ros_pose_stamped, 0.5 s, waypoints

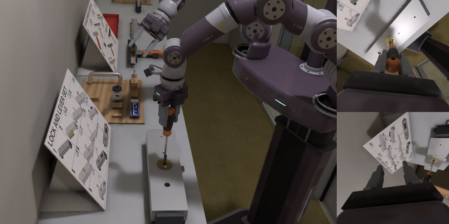R 429 -371 339, 72 20 -66, -65 53 -55, 52. L 474 -64 246, -1 1 -100, -99 -16 1, 33. Base. Camera 971 681 879, -46 -69 -56, -86 50 8
right_pose: {position: {x: 0.4294, y: -0.3710, z: 0.3394}, orientation: {x: -0.473, y: 0.779, z: -0.115, w: 0.395}}
right_gripper: {position: 0.0516}
left_pose: {position: {x: 0.4744, y: -0.0638, z: 0.2456}, orientation: {x: -0.760, y: 0.649, z: 0.005, w: 0.001}}
left_gripper: {position: 0.0328}
base: {forward: 0.0000, left: 0.0000, turn_left: 0.000}

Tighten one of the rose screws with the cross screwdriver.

right_pose: {position: {x: 0.4301, y: -0.3713, z: 0.3390}, orientation: {x: -0.473, y: 0.779, z: -0.114, w: 0.394}}
left_pose: {position: {x: 0.4746, y: -0.0634, z: 0.2426}, orientation: {x: -0.627, y: 0.779, z: 0.007, w: -0.001}}
left_gripper: {position: 0.0232}
